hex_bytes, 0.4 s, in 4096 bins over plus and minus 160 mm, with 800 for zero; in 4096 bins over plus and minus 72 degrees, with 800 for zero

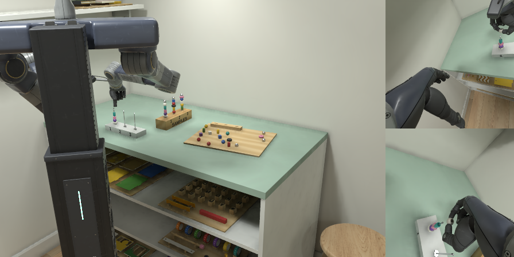R -398 559 1792, 0 100 4, -15 -4 99, 5, tips 18 32 106, 18 60 108, 6 44 65, -10 42 57, -22 41 52. L -642 465 1595, 0 100 0, 17 0 -99, 96, tips 15 12 123, 21 -106 124, 4 -106 125, -13 -107 122, -28 -104 102. Base. Camera 683, -1 36 93, 100 2 0

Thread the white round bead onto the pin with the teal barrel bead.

8677E8870800800800FFF800800800800800800800800800800800800800800800800800800800800800000800800800800800800800800800800800800800800800800800800
